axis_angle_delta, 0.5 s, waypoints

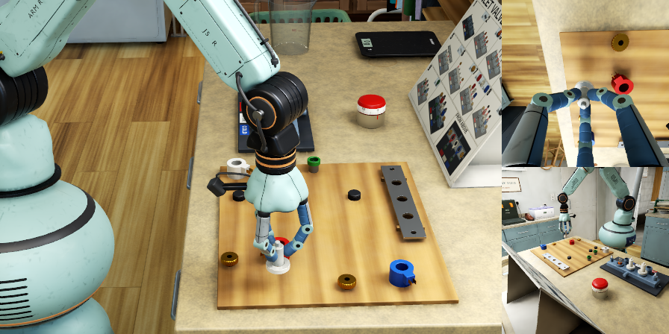R -237 -456 944, 0 -1 -100, 86 -51 0, 13, tips 0 -16 146, 11 6 146, -13 8 146. Base. Camera -1285 -414 1697, 87 0 -50, -1 -100 -2

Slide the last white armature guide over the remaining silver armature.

position: 11.7 -0.9 3.8; rotation: 0.90 -0.24 0.37 0.1; gripper: 0.0; thumb: 0.0 1.0 -0.5; index: -1.3 -0.8 -0.8; middle: 1.3 -0.8 -0.7
base: 0.0 0.0 0.0
